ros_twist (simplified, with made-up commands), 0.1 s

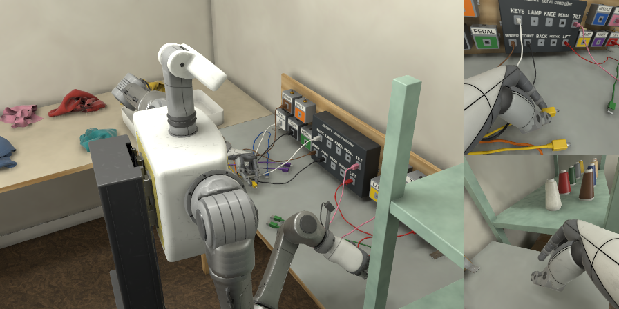R 503 -140 922, 68 18 -71, 26 -97 0, 12, tips 15 31 134, 17 71 135, 7 47 80, -11 43 71. L 392 461 848, 7 -64 -77, -99 -10 0, 1, tips 16 -37 134, 17 -61 135, 7 -48 73, -11 -44 65. Base. Camera -159 -1010 1916, 26 81 -52, 94 -33 -4

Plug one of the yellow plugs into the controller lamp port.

right_twist: {linear: {x: 0.000, y: 0.000, z: 0.000}, angular: {x: 0.00, y: 0.00, z: 0.00}}
right_gripper: {position: 0.012}
right_thumb: {thumb_x: 0.000, thumb_y: 0.000, thumb_z: 0.000}
right_index: {index_x: 0.000, index_y: 0.000, index_z: 0.000}
right_middle: {middle_x: 0.000, middle_y: 0.000, middle_z: 0.000}
right_ring: {ring_x: 0.000, ring_y: 0.000, ring_z: 0.000}
left_twist: {linear: {x: 0.088, y: -0.013, z: 0.165}, angular: {x: 0.03, y: 0.00, z: 0.70}}
left_gripper: {position: 0.000}
left_thumb: {thumb_x: 0.000, thumb_y: 0.041, thumb_z: 0.021}
left_index: {index_x: 0.000, index_y: -0.031, index_z: 0.021}
left_middle: {middle_x: 0.000, middle_y: 0.000, middle_z: 0.000}
left_ring: {ring_x: 0.000, ring_y: -0.003, ring_z: -0.009}
cmd_vel: {linear: {x: 0.000, y: 0.000}, angular: {z: 0.00}}
